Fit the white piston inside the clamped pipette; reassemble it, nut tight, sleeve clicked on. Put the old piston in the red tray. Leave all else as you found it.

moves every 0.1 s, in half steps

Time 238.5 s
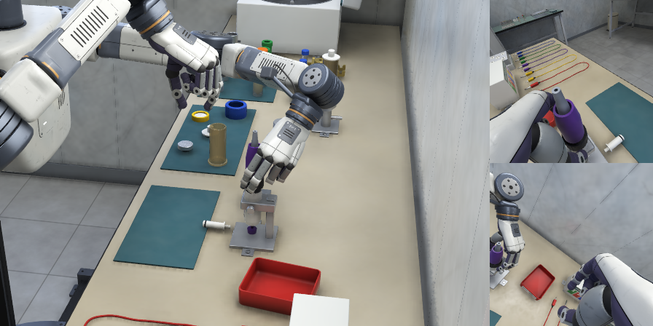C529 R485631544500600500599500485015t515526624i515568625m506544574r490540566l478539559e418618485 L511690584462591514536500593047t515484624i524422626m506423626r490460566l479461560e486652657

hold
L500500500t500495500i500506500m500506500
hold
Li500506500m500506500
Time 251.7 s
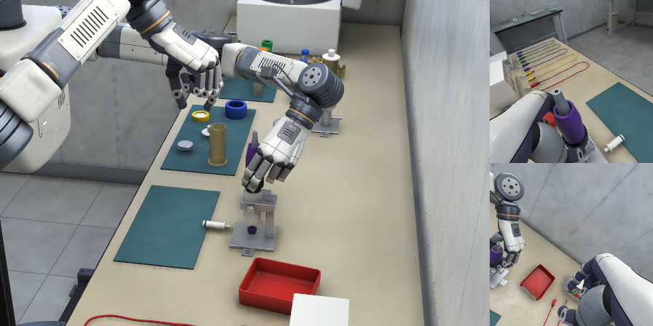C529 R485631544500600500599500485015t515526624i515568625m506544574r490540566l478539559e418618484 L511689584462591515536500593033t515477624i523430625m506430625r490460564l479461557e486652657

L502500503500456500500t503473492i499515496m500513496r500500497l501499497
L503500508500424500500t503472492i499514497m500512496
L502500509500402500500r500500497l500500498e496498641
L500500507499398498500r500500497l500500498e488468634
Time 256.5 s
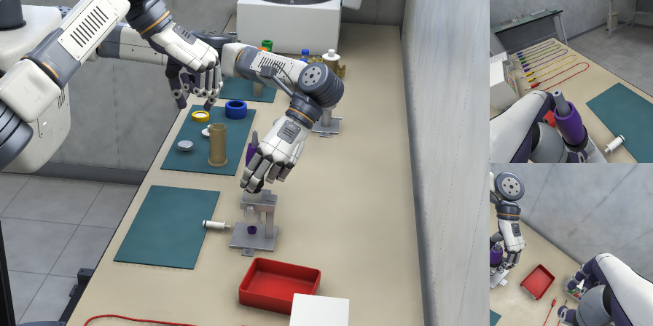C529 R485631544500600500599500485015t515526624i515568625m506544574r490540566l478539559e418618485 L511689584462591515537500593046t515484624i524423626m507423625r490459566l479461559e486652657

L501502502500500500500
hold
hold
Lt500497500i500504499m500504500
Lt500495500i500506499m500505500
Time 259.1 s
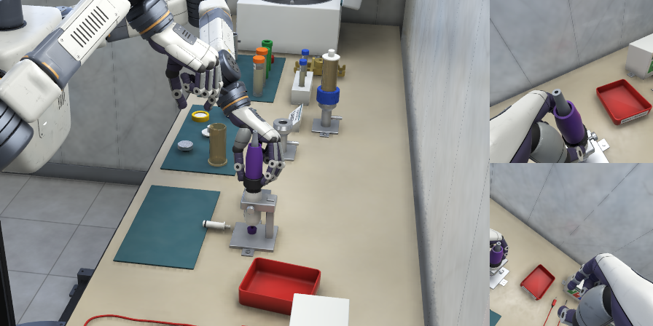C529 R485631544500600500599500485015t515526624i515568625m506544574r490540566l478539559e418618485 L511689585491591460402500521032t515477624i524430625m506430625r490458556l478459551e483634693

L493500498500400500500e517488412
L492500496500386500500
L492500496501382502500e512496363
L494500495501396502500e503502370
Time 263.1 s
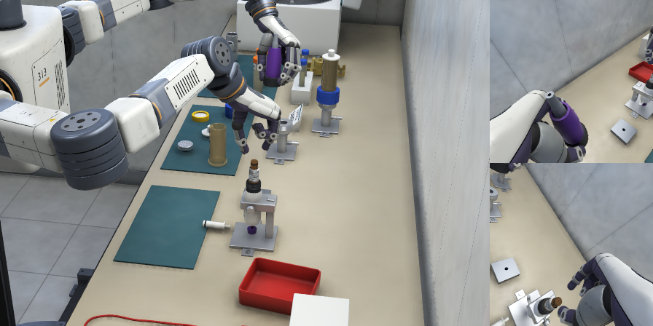C529 R511671584500600500593500537015t515526624i515568625m506544574r490540566l478539559e448632503 L522666659481591464412501548031t515477624i524431625m506430625r490458556l478459551e449640741

hold
R498520501
R500538500
R499548498
R502540499
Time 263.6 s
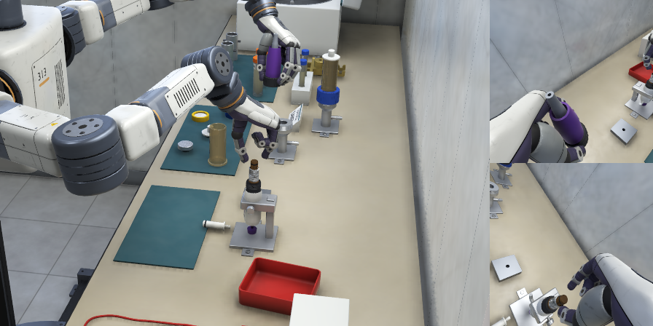C529 R511677584500600500593500537015t515526624i515568625m506544574r490540566l478539559e449635502 L522666659481591464412501548031t515477624i524431625m506430625r490458556l478459551e449640741

R500526500
hold
hold
hold
Rt500505500i499497500
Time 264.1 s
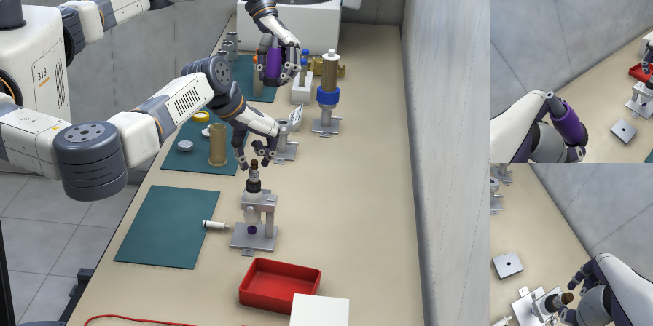C529 R511681584500600500593500537015t515526624i515568625m506544574r490540566l478539559e449637502 L522666659481591464412501548031t515477624i524431625m506430625r490458556l478459551e449640741

hold
Rt500505500i500496500
Rt500504500i500496500
Rt500504500i500496500
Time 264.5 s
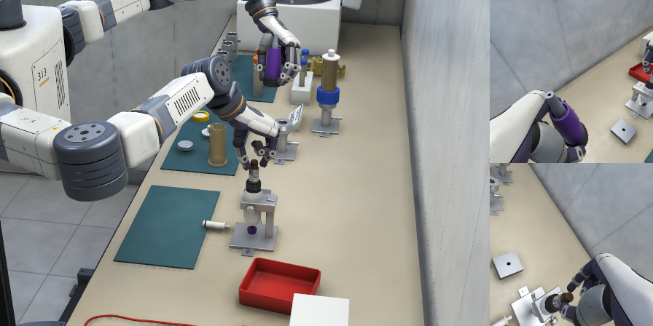C529 R511681584500600500593500537008t515531624i515564625m506544574r490540566l478539559e449637502 L522666659481591464412501548031t515477624i524431625m506430625r490458556l478459551e449640741

Rt500504500i500496500
Rt500502500i501495500
Rt500499500i501495500
Rt500502500i500499500
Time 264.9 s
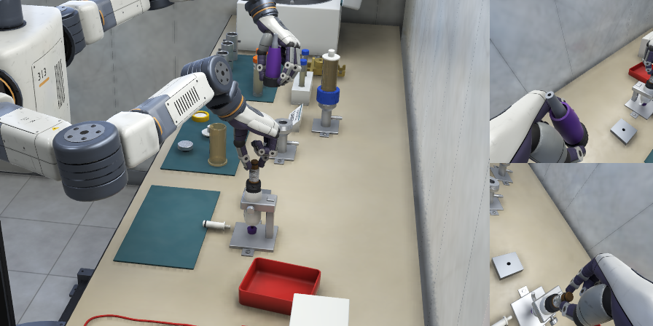C529 R511681584500600500593500537004t515533625i516560626m506544574r490540566l478539559e449637502 L522666659481591464412501548031t515477624i524431625m506430625r490458556l478459551e449640741

Rt501511497i501492497m500500499r500500498l501500499
Rt502521493i503484493m500500497r500500497l501500497
Rt503525490i504478491r500500497
R500498500m500500497r500500497l501500497
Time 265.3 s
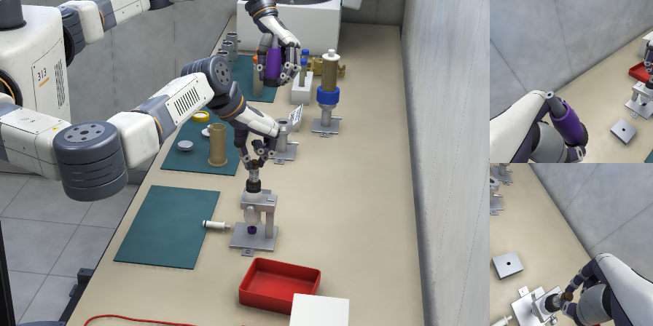C529 R511681584500600500593500537001t515535624i517559625m506544572r490540564l479539557e449637502 L522666658481591464412501548031t515477624i524431625m506430625r490458556l478459551e449640741

R500494500i503478490m500500497r500500497
R500490500m500500497r500500497l501501498
R500486500m500500497r500500497l500500498
R500484500
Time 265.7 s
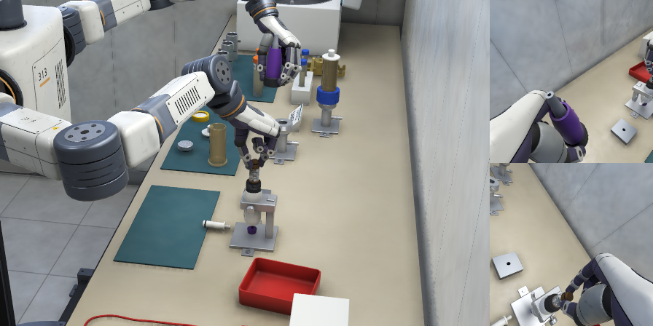C529 R511680584499600500593501537001t515535624i516559625m506544568r491540561l480539555e448637502 L522666659481591464412500548031t515477624i524431625m506430625r490458556l478459551e449640741

Ri504479491m500500497r500501497l500500498
hold
Rm500500497l500501499
Rr499501499l500501499
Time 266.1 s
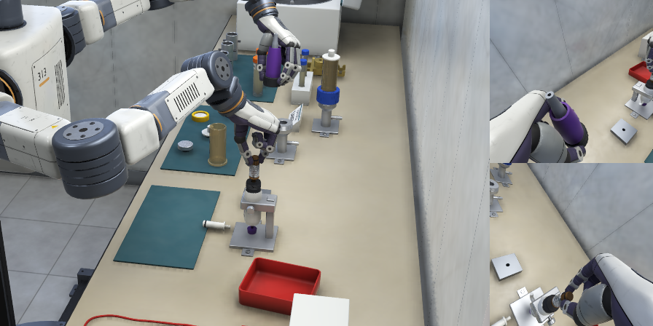C529 R511678584500600500593500537001t515536624i517559625m506544565r491541558l479540552e448636502 L522666659481591464412501548031t515477624i524431625m506430625r490458556l478459551e449640741

R498496501t503521492i503480492m500501498l500501499
R498482501t503518493i502483493r499501499l500501499
R499468506t503516494i501485494r500501499
R504470529500494500500t503515495i499486495l500501499
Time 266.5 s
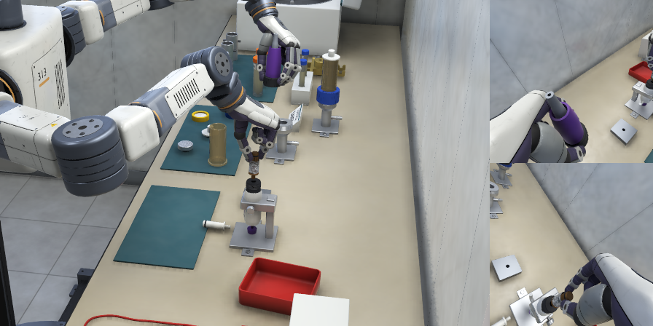C529 R511675584500600500593500537001t515536624i517559625m506545563r490542556l478541551e449634502 L522666659481591464412501548031t515477624i524431625m506430625r490458556l478459551e449640741

R506482558500488500500t503514495i501487495r500502499 Lt505467488i497517495r500499499l500499499
R508494591500480500500t503513496i501488496
R510500613502476499500t502512496
R510514623502474499500i502488496
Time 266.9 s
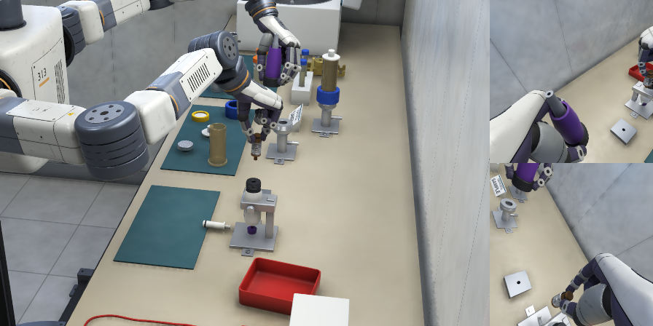C529 R513673601500600500588500548002t516536624i516560625m506545563r490543556l478542550e457633513 L522666659481591464412500548032t517477624i523430625m506431625r490457555l478458550e449640741

R509534616502476499500t501511496i502489496e547510582
R505572584500482500500
R505602546500490500500t501511497
R500612517502496499500
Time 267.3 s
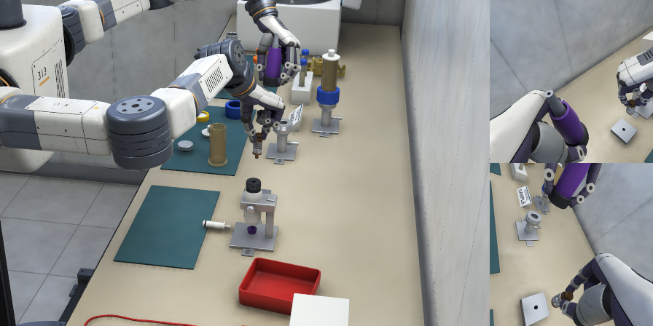C529 R514683618500600500581500558002t516535624i516559625m506545563r490543556l478542550e464639526 L522666659481591464412501548032t517477624i523430625m506431625r490457555l478458550e449640741

R501600504 Lt502467488m500515494
R498576501
R500552500
R500526500
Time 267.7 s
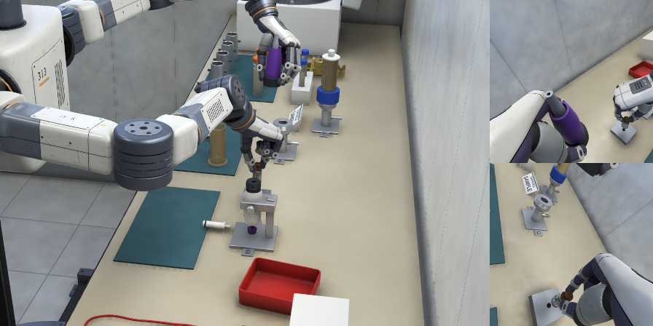C529 R514701619500600501581500559002t516535624i516559625m506545563r490543556l478542550e464648527 L522666658481591464412500548032t517477624i523430625m506431625r490457555l478458550e449640741

hold
hold
Rt500511496 Lt501467488
hold
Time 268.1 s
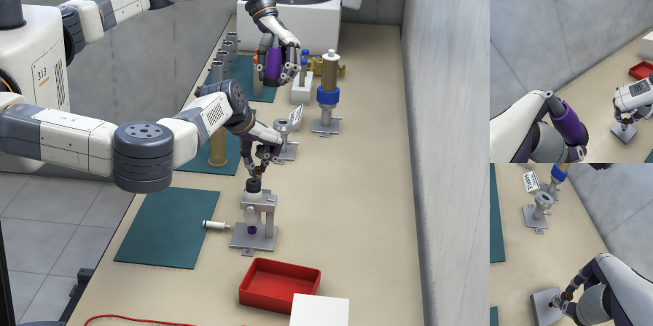C529 R514703619500600501581499559002t516535624i516559625m506545563r490543556l478542550e464648527 L522666659481591464412501548032t516477624i523430625m506431625r490457555l478458550e449640741

R499504498
R498512497500500497500
R498518497
R499518498
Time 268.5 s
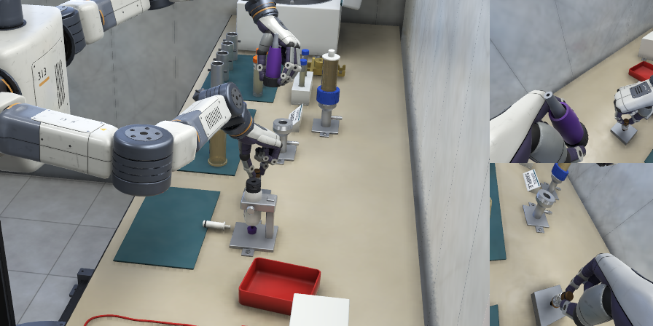C529 R514705619501600501581498559002t516535624i516559625m506545563r490543556l478542550e464650526 L522666659481591464412501548032t515477624i523430625m506430625r490457555l478458550e449640741

R500518500
R500518500
R500514500
R500508500
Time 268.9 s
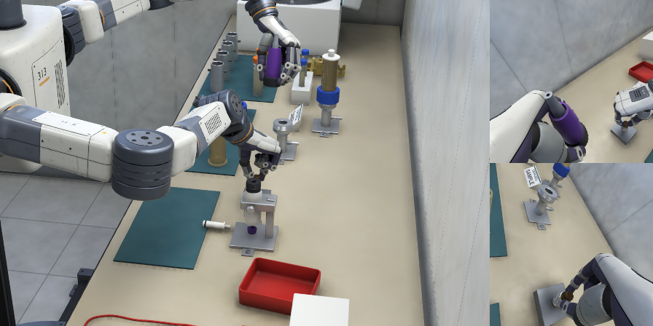C529 R514709619501600501581498559002t516535624i516559625m506545563r490543556l478542550e464651526 L522666659481591464412501548032t515477624i523430625m506430625r490457555l478458550e449640741

hold
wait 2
Rt501505499i501495499
Rt499500500i500499500
Rt500498500i500502500
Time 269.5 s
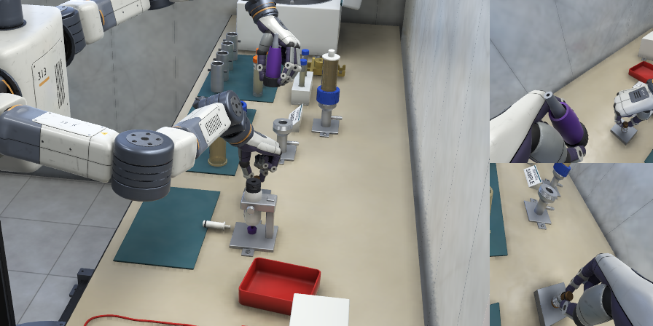C529 R514709619501600501581498559003t516535624i516560626m506545563r490543556l478542550e464652526 L522666659481591464412501548032t515477624i523430625m506430625r490457555l478458550e449640741

Rt500496500i499504500
Rt500491500i499508500m500500502r500499502l500499501
Rm500500504r500496504l500499503
Rm500499504r500499505l501497504
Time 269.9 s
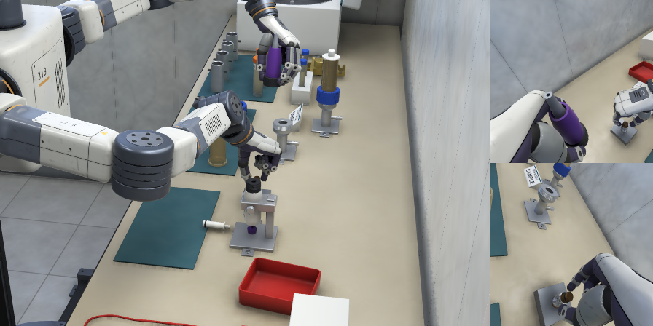C529 R514709619501600501581498559015t515527624i515567626m506545565r490542558l478541552e464652526 L522666659481591464412501548032t515477624i523430625m506430625r490457555l478458550e449640741

Rm500499507r500499503l501499506
Rm500500504r500501504l501499503
Rm500501504l500500502
Rm500500502r500500503l500500502
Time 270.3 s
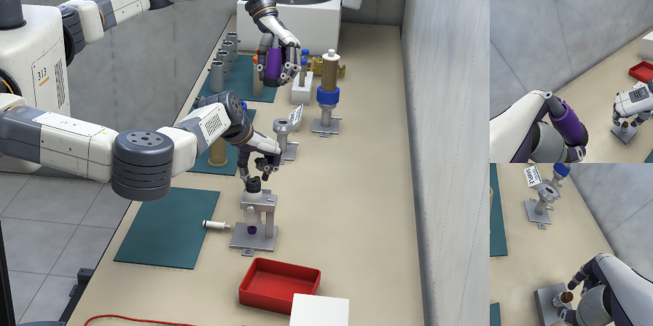C529 R514709619501600501581498559017t515525624i515569626m506544571r490541563l479539557e464652526 L522666659481591464412501548032t515477624i523430625m506430625r490457555l478458550e449640741

R500498500m500500502
R499488498m500500502r500500502
R498470497500498500500r500500502l501500502
R485462486495488494500r500499501
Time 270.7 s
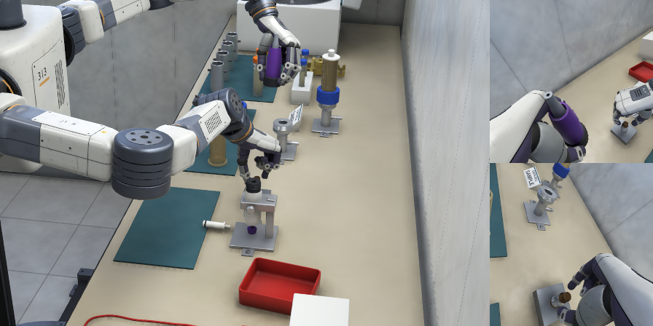C529 R513707619501600501580498559017t515525624i515569626m507544573r490541565l479539559e464650526 L522666659481591464412501548032t515477624i523430625m506430625r490457555l478458550e449640741

R466466468490470483500m500500501r500499501
R446480448482454473500
R436490435479446468500
R431506432478444467500
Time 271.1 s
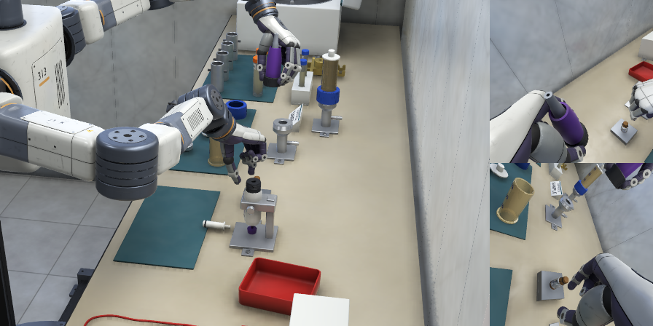C529 R505702609519598493561494579017t515525624i515569626m507544574r490540566l479539560e458645514 L522666659481591464412501548032t515477624i523430625m506430625r490457555l478458550e449640741

R431524432478442467500
R435538434479446468500e444480432
R443544440481450472500e452464449
R455544454484462479500e467464470
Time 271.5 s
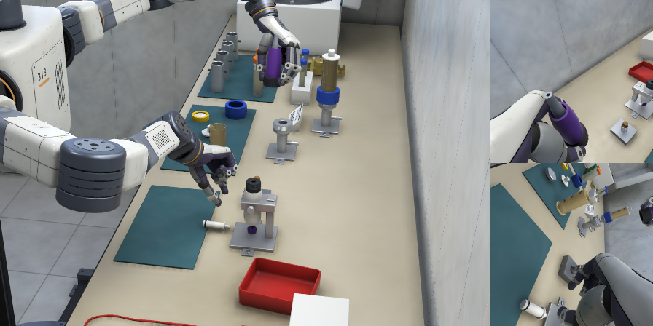C529 R494707597541591491529496595017t515525624i515569626m507544574r490540566l479539560e447641500 L522666658481591464412501548032t515477624i523430625m506430625r490457555l478458550e449640741

R474542475492478489500e486484488
R490534490e499496498
R499518498498498501500 Lt501467488i498517495
R500506500498500501500
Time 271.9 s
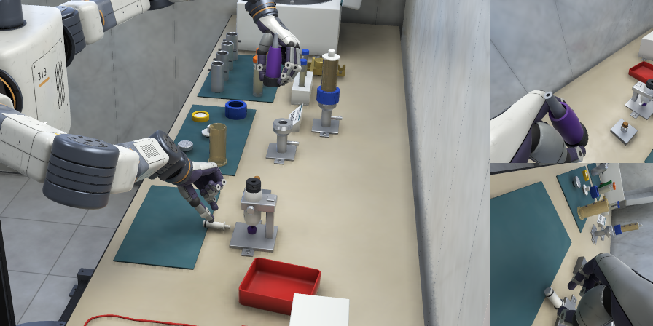C529 R490714592549587493515500599017t515525624i515569626m507544574r490540566l479539560e446639498 L522666659481591464412501548032t515477624i523430625m507430625r490457555l478458550e449640741

hold
hold
R500512500
R500522500
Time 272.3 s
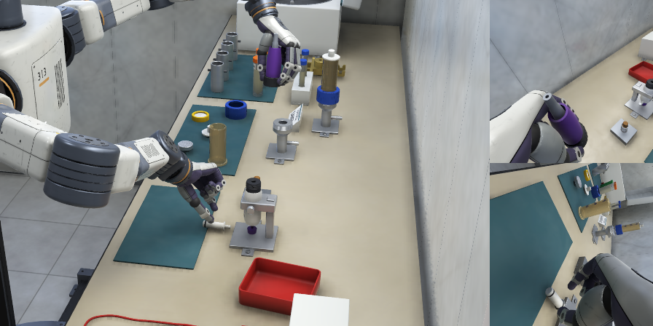C529 R490714592549587492515500599017t515525624i515569626m507544574r490540566l479539560e446640498 L522666659481591464412501548031t512476624i524431625m507430625r490457555l478458550e449640741

R500528500 Lt505468488m499517494
R502526499
R500524500
R500518500
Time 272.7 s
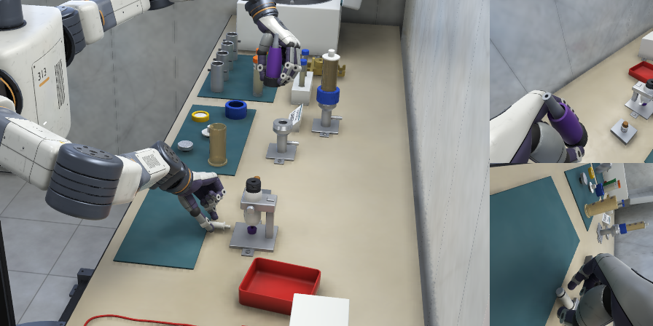C529 R490720592549587492515500599017t515525624i515569626m507544574r490540566l479539560e446644499 L522666659481591464412501548031t513476624i524430625m506430625r490457555l478458550e449640741

R500510500
hold
hold
Lt506468489
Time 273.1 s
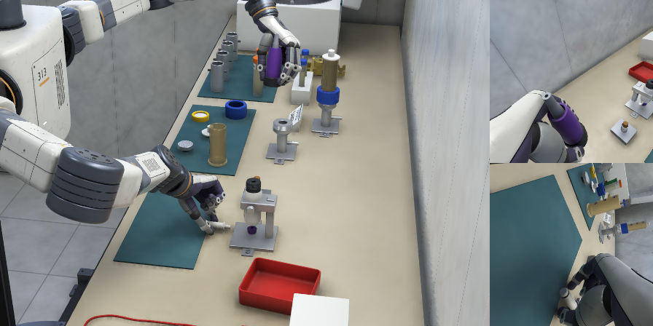C529 R490721592549587492515500599017t515525624i515569626m507544574r490540566l479539560e446646499 L522666659481591464412501548031t513476624i524430625m506430625r490457555l478458550e449640741

hold
Rt500505500i500494500
hold
Rt500505500i500494500
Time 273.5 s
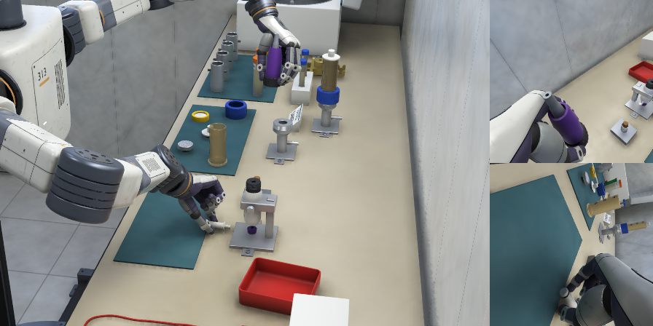C529 R490721592549587492515500599010t515529624i515564626m507544574r490540566l479539560e446646499 L522666659481591464412501548031t515477624i524430625m506430625r490457555l478458550e449640741

Rt500504500i501493500
Rt500504500i501494500
Rt500504500i501493500
Rt500505500i501493500
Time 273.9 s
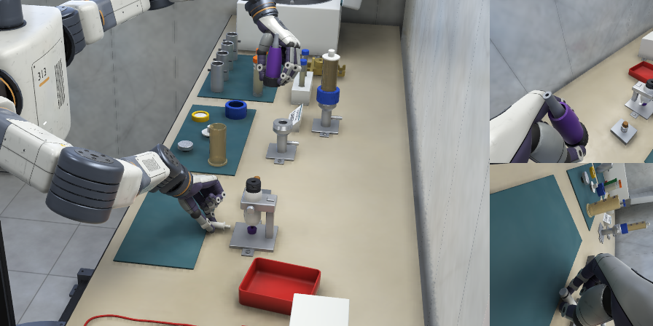C529 R490721593549587492515500599004t515532625i516559627m507544574r490540566l479539560e446646499 L522666659481591464412501548031t515477624i524430625m506430625r490457555l478458550e449640741

Rt500503499i501495498l500500499
Rt501508497i502491496m500500498r500500498l500500498
Rt501507497i501492496m500500497r500500497l500500497
R500492500t500505498i500496498m500500497r500500497
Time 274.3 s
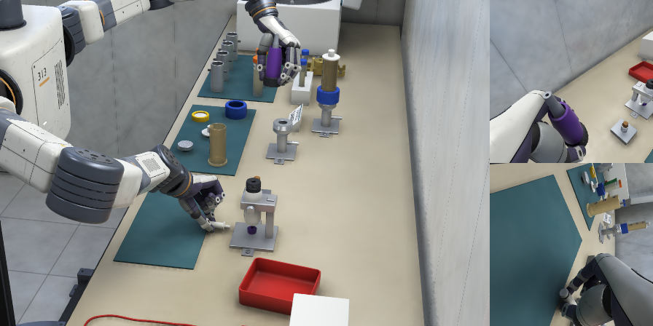C529 R490721592549587492515500599003t515532624i516557625m507544572r490540564l479539558e446646499 L522666659481591464412501548031t515477624i524430625m506430625r490457555l478458550e449640741

R500474500m500500497r500500497l501500497 Lt502467488
R500452500m500500497
R500438500m500500497r500501498l500501498
R500426500
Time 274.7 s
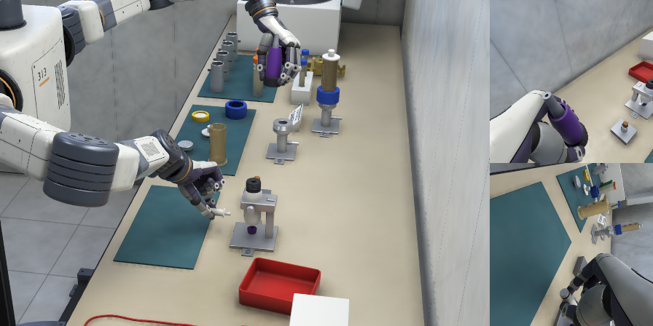C529 R490711592549587492515500599004t515532624i516557625m507544568r490541561l479540555e445639498 L522666659481591464412501548031t514477624i524430625m506430625r490457555l478458550e449640741

R500414500501500502500e486410508
R502400499503502500500e477384512
R503384500504502502500e464374515
R504382499508508507500
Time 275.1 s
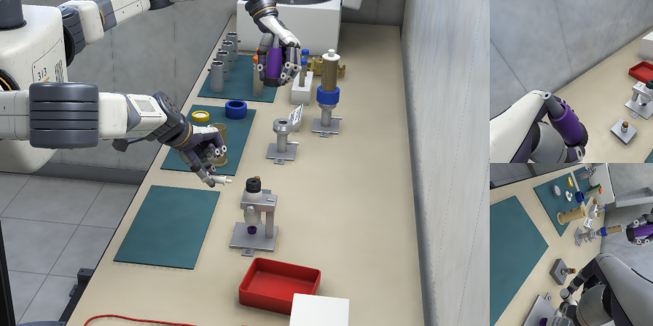C529 R490694592549587493516499599004t515532624i516557625m507544568r490541561l479540555e441618500 L522666659481591464412501548031t514477624i524430625m506430625r490457555l478458550e449640741

R512388496518516514500
R518414491527526520500e453440498
R525446486538534527500
R526476485541538532500
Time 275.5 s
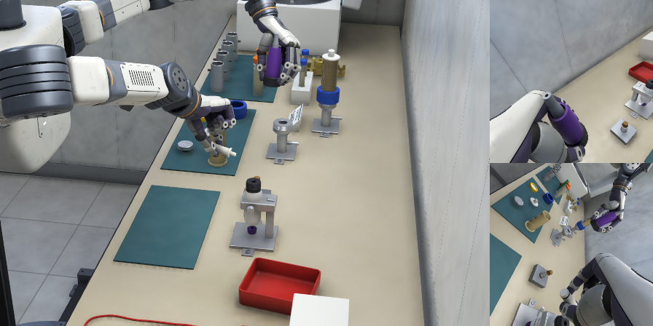C529 R493675591534594504536483592004t515532624i516557625m507544568r490541561l479540555e432606499 L522666659481591464412501548031t514477624i524430625m506430625r490457555l478458550e449640741

R530494483545540534500
R530500483545540534500
R528502484544540532500
R528500484544542532500
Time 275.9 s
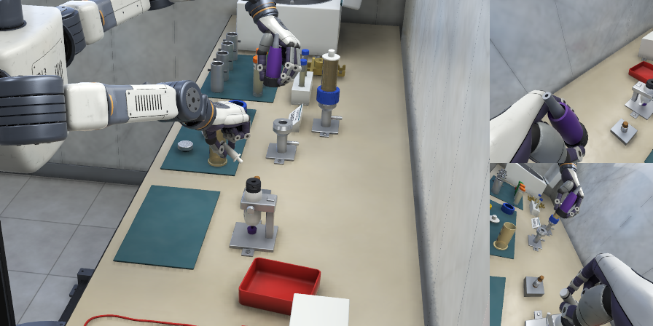C529 R498675589518595524562470573004t515532624i516557625m507544568r490541561l479540555e431613494 L522666658481591464412501548031t514477624i524430625m506430625r490457555l478458550e449640741

R525502484544540532500t501504499
R527502482544540532500
R527504482546540531500
R527504482544542532500
